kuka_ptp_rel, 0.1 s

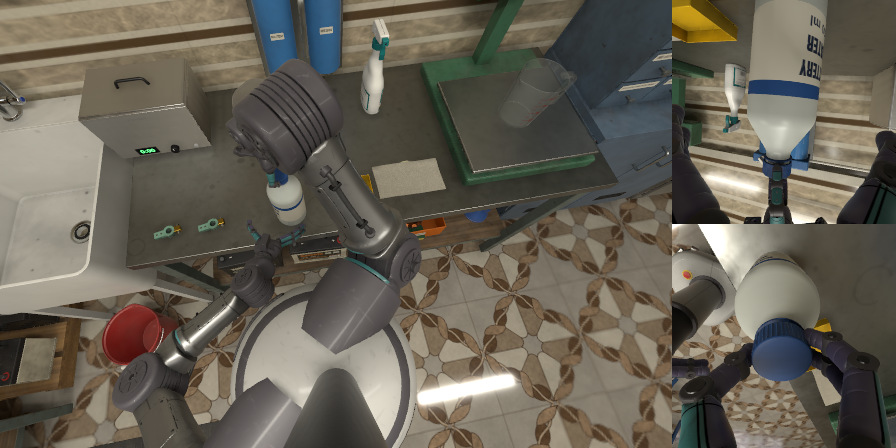R joints 148 0 -13 113 1 -37 50, 308 -253 215, -3 -10 -99, 48 -88 8, 27, tips 0 -22 95, 8 16 96, -8 17 96. L joints 58 7 85 109 5 48 151, 265 -172 150, 42 -80 -42, 89 46 0, 83, tips 0 62 88, 8 -62 89, -8 -62 89. Torso joints 375. Camera 12 -46 788, 21 -30 -93, -82 -57 0

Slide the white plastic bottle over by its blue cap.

R: GRIP(13.0)
R: SET_thumb({thumb_x 0.0, thumb_y -18.0, thumb_z 9.0})
R: SET_index({index_x 0.0, index_y 15.0, index_z 7.0})
R: SET_middle({middle_x 0.0, middle_y 15.0, middle_z 7.0})
L: PTP_REL {A1 -0.09, A2 -1.79, A3 0.05, A4 -3.22, A5 0.22, A6 -1.42, A7 -0.21}
L: SET_thumb({thumb_x 0.0, thumb_y -3.0, thumb_z 2.0})
L: SET_index({index_x 0.0, index_y 2.0, index_z 2.0})
L: SET_middle({middle_x 0.0, middle_y 2.0, middle_z 2.0})
